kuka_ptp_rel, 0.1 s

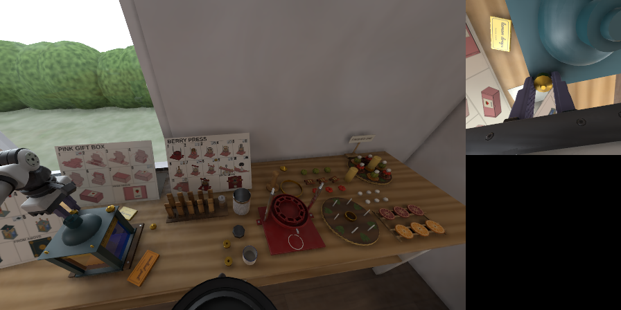R joints -90 95 87 73 86 94 106, 607 497 193, -1 0 -100, -100 -1 1, 24. Torso joints 673. Base. Head -7 39. Camera 255 -11 676, 77 -9 -63, -12 -99 0

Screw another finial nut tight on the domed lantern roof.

PTP_REL {A1 0.08, A2 -0.10, A3 -0.16, A4 -0.11, A5 0.04, A6 0.17, A7 10.97}
GRIP(18.2)
